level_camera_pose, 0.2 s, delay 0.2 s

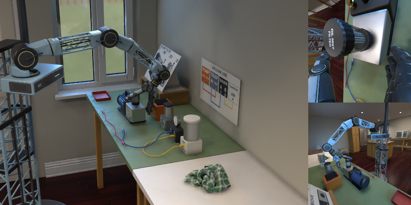R -104 1076 2793, -59 81 -2, 77 57 30, 152, tips 0 -93 176, 30 91 178, 0 90 178, -30 91 178. Base. Camera 1218, 0 36 93, 100 0 0
R474769948441581498577557530152t500500500i500500500m500500500r500500500 B500500500

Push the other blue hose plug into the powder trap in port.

R470774947441581499577556530152t500501500m500499500
